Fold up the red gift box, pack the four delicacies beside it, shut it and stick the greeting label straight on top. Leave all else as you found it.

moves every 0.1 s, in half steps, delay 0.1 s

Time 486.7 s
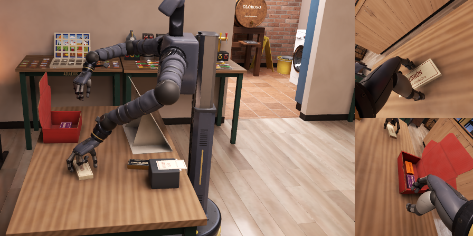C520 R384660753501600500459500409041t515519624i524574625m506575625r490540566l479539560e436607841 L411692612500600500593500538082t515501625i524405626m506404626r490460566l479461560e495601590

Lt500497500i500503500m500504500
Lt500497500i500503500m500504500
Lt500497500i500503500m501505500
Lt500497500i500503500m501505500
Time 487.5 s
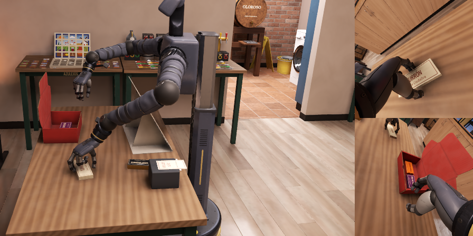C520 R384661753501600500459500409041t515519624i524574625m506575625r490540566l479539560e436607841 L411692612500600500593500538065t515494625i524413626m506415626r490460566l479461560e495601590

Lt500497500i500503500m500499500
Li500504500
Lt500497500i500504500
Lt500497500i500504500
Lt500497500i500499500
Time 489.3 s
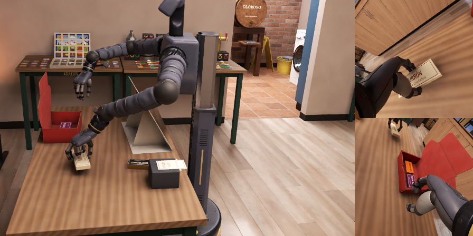C520 R384660755500600500459500409041t515519624i524574625m506575625r490540566l479539560e438607842 L405682623498600505594500535053t515485624i524418625m507417625r491460561l479461555e492601590

R503498519 L444460603509508504500e435524515
R504498520 L446460606508508502500r499499497l500499498e429530520
R504498520 L454462609505508502500e423528526
R504498520 L452460610503508501500
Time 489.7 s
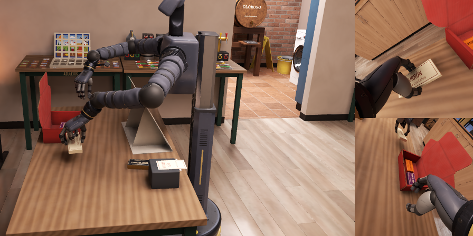C520 R385660759501600500459500409041t515519624i524574625m506575625r490540566l479539560e440606845 L393673646496599510595501530053t515485624i524418625m507417625r490459557l479460552e476607595

R501496520 L452462610500508500500
R501498520 L453466611498508501500r500498499l500499499
R502498521 L456470612497510499500
R505498522 L455476615496510500500e403514573
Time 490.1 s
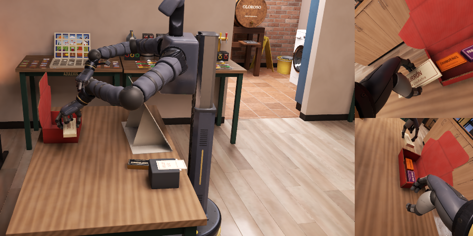C520 R385659763500600500459500409041t515519624i524574625m506575625r490540566l479539560e443606847 L383666671497599510597500523053t515485624i524418625m507417625r490458556l478459551e456613606

R505498522 L454484618493508499500e404510583
R503498523 L453496616493508499500e411512596
R503498523 L451508615492508498500e419512603
R505498522 L449522612490508499500e430516610
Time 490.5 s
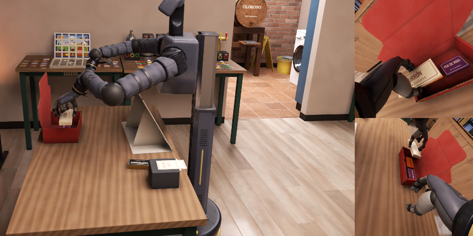C520 R386659768500600500459500409041t515519624i524574625m506575625r490540566l479539560e446605850 L372665696499600504598500517053t515485624i524418625m507417625r490458556l478459551e436615627

R503498519 L453526598491508500500e445512605
R501498511 L474518557
L493504517
hold
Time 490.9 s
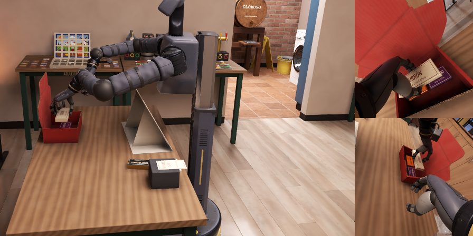C520 R386659771501600500459500409041t515519624i524574625m506575625r490540566l479539560e448604851 L366669710500600500599500514053t515485624i524418625m507417625r490458556l478459551e429617641

hold
L501498497500500500500
hold
R501500502 L500498500
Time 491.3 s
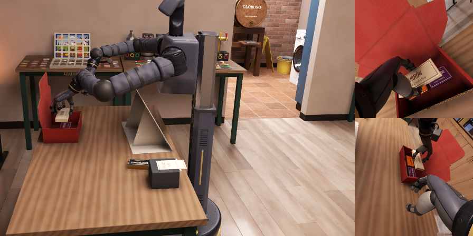C520 R386659771501600500459500409041t515519624i524574625m506575625r490540566l479539560e448604851 L366669710500600500599500514053t515485624i524418625m507417625r490458556l478459551e429617641

R501500502
hold
hold
L501502502
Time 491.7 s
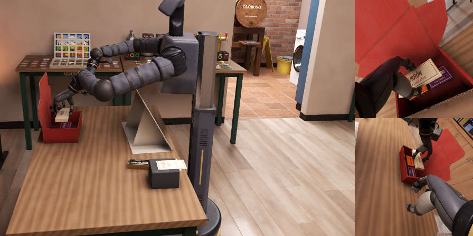C520 R386659771501600500459500409041t515519624i524574625m506575625r490540566l479539560e448604851 L366669709500600500599500514053t515485624i524418625m507417625r490458556l478459551e429617641

L501516502
L500534500
L502546499
L502550499
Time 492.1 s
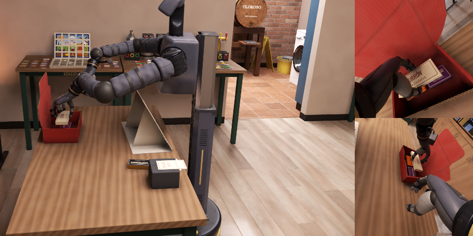C520 R386659771501600500459500409041t515519624i524574625m506575625r490540566l479539560e448604851 L366676709500600500599500514053t515485624i524418625m507417625r490458556l478459551e430620642

L500548500
L500542500
L500530500e501508506
L500518500
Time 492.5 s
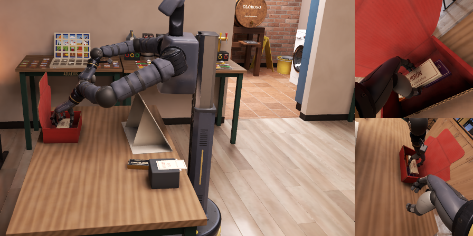C520 R386659771501600500459500409041t515519624i524574625m506575625r490540566l479539560e448604851 L366685710500600500599500514053t515485624i524418625m507417625r490458556l478459551e431624643

L500506500
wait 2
Lt501490499i500505500m499505499
L500496500t500497500i500502500m500502500
L502490499t500501500i500499500m500499500
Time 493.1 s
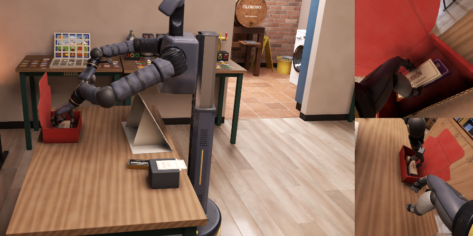C520 R386659771501600500459500409041t515519624i524574625m506575625r490540566l479539560e448604851 L366686710500600500599500514053t515485624i524417625m506417625r490458556l478459551e431625643

L502480499t500502500i500498500m500498500
L500462500t500503500i500496500m500496500
L502446499t500504500i500496500m500496500
L508438498t500513500i500489500m500489500r500500503l500500503
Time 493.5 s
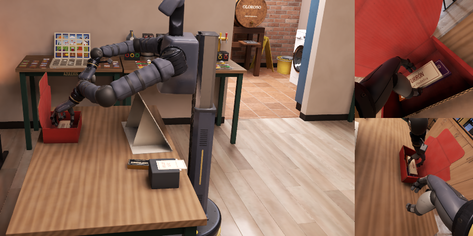C520 R386659771501600500459500409041t515519624i524574625m506575625r490540566l479539560e448604851 L366680710500600500599500514059t515488625i524414625m506414625r490458556l478459551e431622642

L518436495503502496500t500520500i500482500m500482500r500501504l500501503e497468477
L532442471508510489500t500519499m500484500r500502507l501502506
L545452444514520483500
L558464419521530480500i500498500r500499503l500500503
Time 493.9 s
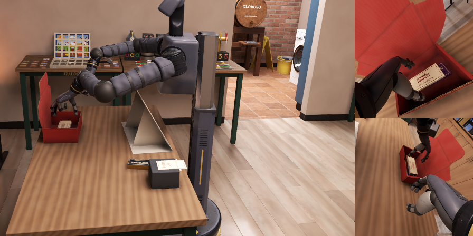C520 R386659771501600500459500409041t515519624i524574625m506575625r490540566l479539560e448604851 L372667706505600504600495509096t515509624i524397625m507396626r490459562l479460556e434615631

L568478402525538475500r500500502l500500502
L574490397523542476500r500500502l500500502
L577498399522546481500r500501502
L583510405518548488500e602478420
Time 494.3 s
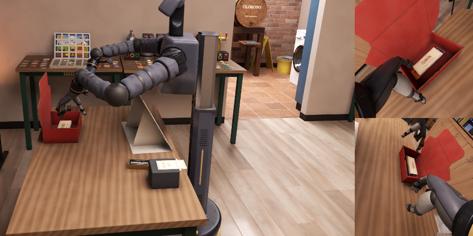C520 R386659771501600500459500409041t515519624i524574625m506575625r490540566l479539560e448604851 L387663685524596516596480478096t515511623i524395625m507395626r490459565l478461559e454612607

L586520411518550495500
L591528417514554501500
L596530421510554506500
L600530428508554511500
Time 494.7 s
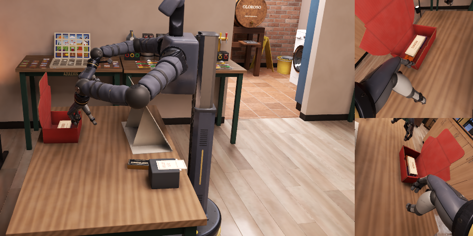C520 R386659771501600500459500409041t515519624i524574625m506575625r490540566l479539560e448604851 L407667666531594515579483441096t515511623i524396625m507395626r490460566l478461559e476607595

L603530431508554514500
L606528431506552515500
L607524433504550516500
L608520435501548520500
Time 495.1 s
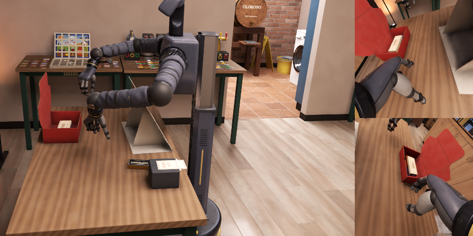C520 R386659771501600500459500409041t515519624i524574625m506575625r490540566l479539560e448604851 L429673651525596509552494415096t515511623i524396625m507395626r490460566l479461559e496599590

L611516436500548521500
L611510436500546521500
L611506436500544521500e576432511
L613504435498542522500
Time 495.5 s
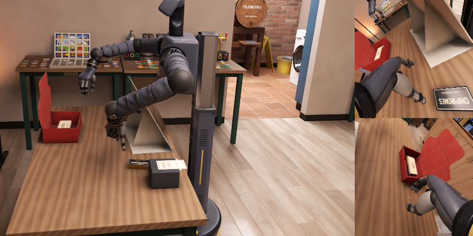C520 R386659771501600500459500409041t515519624i524574625m506575625r490540566l479539560e448604851 L453676636512599502520500402096t515511623i524396625m507395626r490460566l479461559e513583591

L604500440498538522500
L563500461499524512500
L520500487499510503500
hold
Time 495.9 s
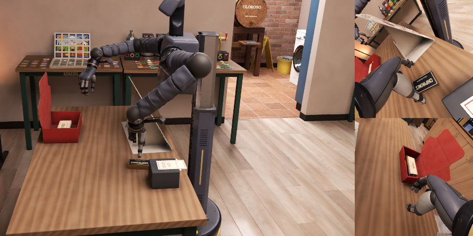C520 R387659771500600500459500409041t515519624i524574625m506575625r490540566l479539560e448604851 L470676626499600500499500400096t515511623i524396625m507395626r490460566l479461559e523575594

hold
hold
hold
hold
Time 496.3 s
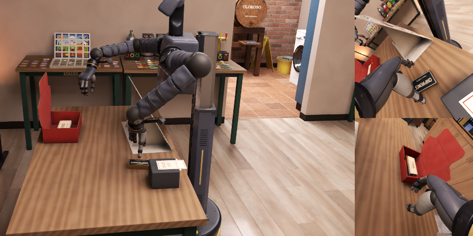C520 R386659771501600500459500409041t515519624i524574625m506575625r490540566l479539560e448604851 L470676626500600500498500400096t515511623i524396625m507395626r490460566l479461559e522575594

L502500499
hold
hold
hold
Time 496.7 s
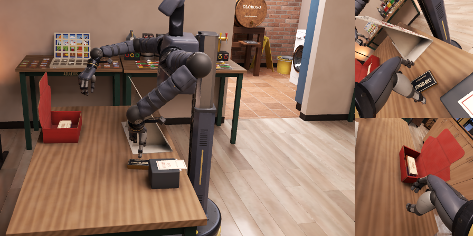C520 R386659771501600500459500409041t515519624i524574625m506575625r490540566l479539560e448604851 L470676626500600500498500400096t515511623i524396625m507395626r490460566l479461559e523575594

L497528499t500492501i500505501m500504500
L496556497
L498564496i500505500m500504500
L498558496t500495500i500504500m500504500
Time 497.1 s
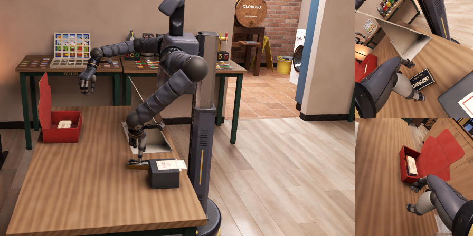C520 R386659771501600500459500409041t515519624i524574625m506575625r490540566l479539560e448604851 L470686626500600500498500400088t515503625i524401626m506399626r490460566l479461559e517580592

L500544500t500496500i500503500m500504500
L501528502t500496500i500504500m500504500
Lt500496500i500504500m500505500
L500502500t500495500m500505500
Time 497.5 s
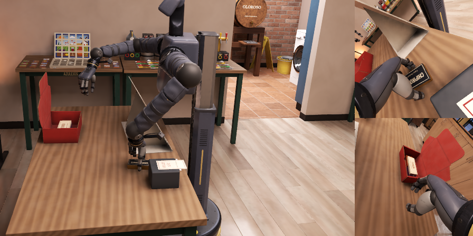C520 R386659771501600500459500409041t515519624i524574625m506575625r490540566l479539560e448604851 L469692626500600500498500400079t515499624i524406626m506404625r490460566l479461559e514584591

Lt500495500i500504500m500505500
Lt500496500m500505500
Lt500496500i500504500m500505500
Lt500496500i500504500m500505500
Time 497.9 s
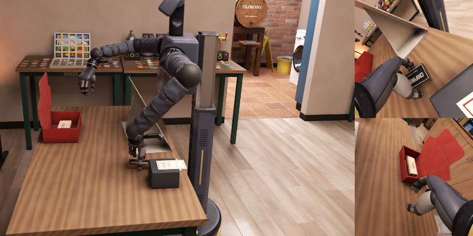C520 R386659771501600500459500409041t515519624i524574625m506575625r490540566l479539560e448604851 L470692625500600500498500400068t515493624i524410626m506410625r490460566l479461559e514584591

Lt500496500m500505500
Lt500496500i500504500m500505500
Lt500496500i500504500m500505500
Lt500496500i500504500m500501500
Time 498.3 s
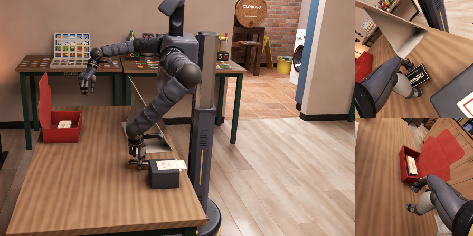C520 R386659771501600500459500409041t515519624i524574625m506575625r490540566l479539560e448604851 L470692625500600500498500400058t515489624i524415626m506416626r490460566l479461559e514584591

Lt500496500i500504500m500499500
Lt500501500i500504500
Lt500498500i500501500m500503500
Lt500492499i500503499m500506499r500500498l500500498
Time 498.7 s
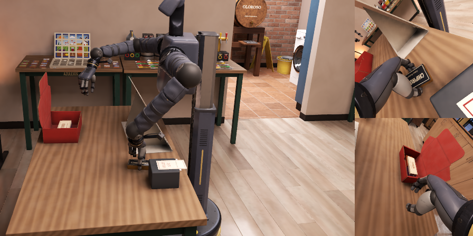C520 R386659771501600500459500409041t515519624i524574625m506575625r490540566l479539560e448604851 L469692625500600500498500400057t515488625i524417626m506416626r490460566l479461559e514584591

L500496500t501486499i499505500m500508499r500500497l501500497
L491474505501496497500m500506499
L476452515502494495500t501486499i499507500m500508499r500500497l501499498
L450450534501488488500r500500497l501500498
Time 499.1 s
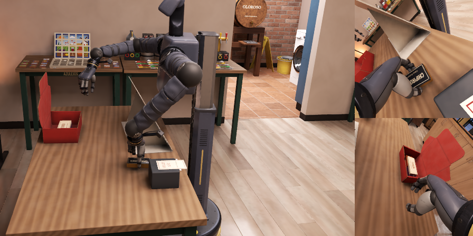C520 R386659771501600500459500409041t515519624i524574625m506575625r490540566l479539560e448604851 L467687627502600500500500400054t515486625i523417626m506417625r490460562l479460556e515582591

L425462550499480482500l500500498
L405468560499472478500r500500497l500500498
L397470562499466478500
L396468565499460480500r500499497l500499498
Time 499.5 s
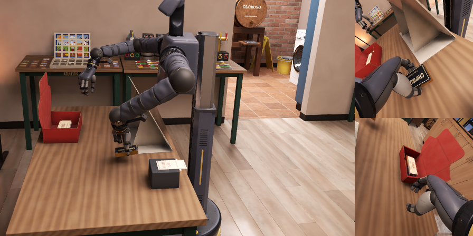C520 R386659771501600500459500409041t515519624i524574625m506575625r490540566l479539560e448604851 L449680639517599502520498402054t515486625i523418626m506418626r490460559l479460554e504592589

L397464567497458481500
L399464566496454484500
L399464566495452487500r499499499l500499498
L402464567494450489500e424528516
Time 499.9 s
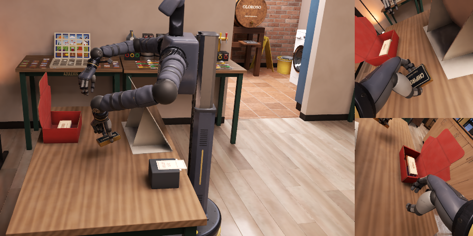C520 R386659771501600500459500409041t515519624i524574625m506575625r490540566l479539560e448604851 L427672654528596506550491414054t515486625i523418626m506418626r490459557l479459552e489603591

L403466568495448491500
L404468570494446494500t500487498r500499499
L406472574493444495500
L407478575491444500500
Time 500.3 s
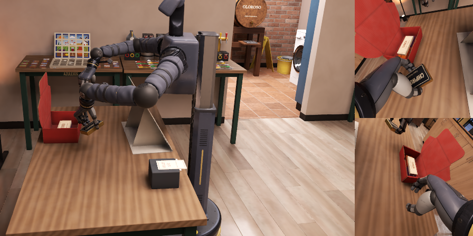C520 R386659771501600500459500409041t515519624i524574625m506575625r490540566l479539560e448604851 L405665669530595513579484441054t515486625i523418626m506418626r490458556l478458551e470608597

L408484579490446503500
L413492583489448508500
L415500587486450512500
L419510589483452514500e403520591
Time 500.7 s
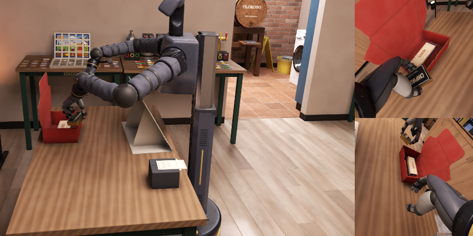C520 R386659771501600500459500409041t515519624i524574625m506575625r490540566l479539560e448604851 L385663688519597515596485477054t515486624i523418626m506418626r490458556l478458551e450612611

L421518593480454518500e404518609
L426526594477456521500e411522625
L435530590476460522500e427524630
L462522557483476514500
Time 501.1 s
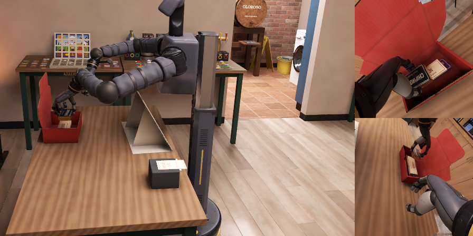C520 R386659771501600500459500409041t515519624i524574625m506575625r490540566l479539560e448604851 L368668707502600503599498510054t515486624i523418626m506418626r490458556l478458551e431616637

hold
L502504495
hold
L501504497500500500500
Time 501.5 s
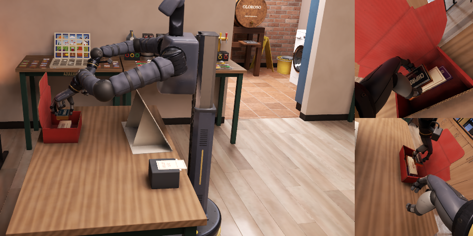C520 R386659771501600500459500409041t515519624i524574625m506575625r490540566l479539560e448604851 L366669709500600500599500514054t515486624i523418626m506418626r490458556l478458551e429617641

L501522502
L500540500
L501550497
L501552497
